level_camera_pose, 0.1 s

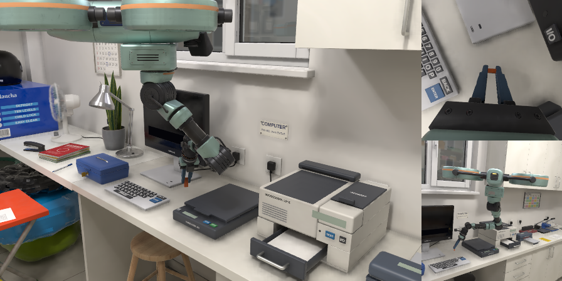R -111 620 1582, -14 88 45, 96 1 30, 17. Camera 685, 0 26 96, 100 0 0
R472655645486588545596501530017

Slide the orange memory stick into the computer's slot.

R468654649494588546599500513000
